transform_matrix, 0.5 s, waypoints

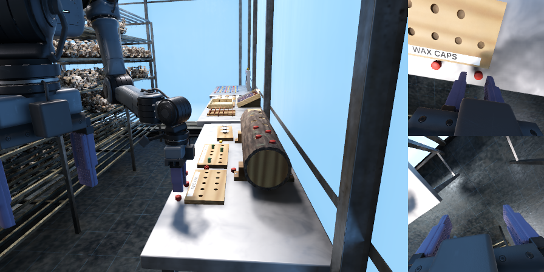R 546 -305 232, 0 0 -100, 0 -100 0, 94. L 452 85 50, 0 1 -100, 40 -92 -1, 34. Base. Camera 860 -460 381, -49 83 -28, 86 50 -4
right matrix: 1.000 0.000 0.000 0.546 0.000 -1.000 -0.001 -0.305 0.000 0.001 -1.000 0.232; gripper: 0.094
left matrix: 0.918 0.396 -0.003 0.452 0.396 -0.918 0.006 0.085 -0.001 -0.007 -1.000 0.050; gripper: 0.034
base: 0.000 0.000 0.000

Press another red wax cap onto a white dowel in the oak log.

right matrix: 1.000 0.000 0.000 0.546 0.000 -1.000 0.000 -0.304 0.000 0.000 -1.000 0.232
left matrix: 0.918 0.396 -0.002 0.449 0.396 -0.918 0.003 0.078 -0.001 -0.004 -1.000 0.046
